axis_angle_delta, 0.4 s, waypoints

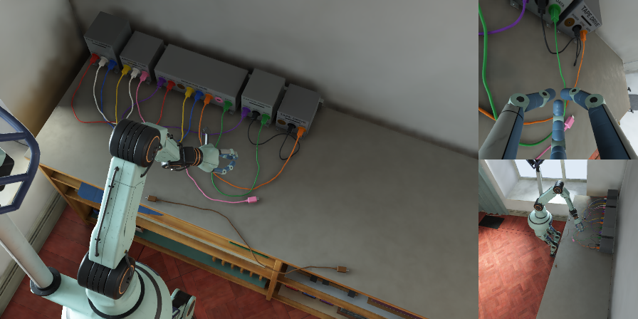R 513 -148 907, 50 -60 -62, -49 -79 37, 10, tips 0 -14 146, 11 6 146, -11 7 147. Base. Camera -199 -447 2512, 40 15 -90, 36 -93 0

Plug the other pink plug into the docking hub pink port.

position: -10.9 -5.4 -1.2; rotation: 0.22 0.33 -0.92 7.5; gripper: 3.3; thumb: 0.0 -1.1 0.1; index: 1.0 0.6 0.1; middle: -1.0 0.6 0.0
base: 0.0 0.0 0.0
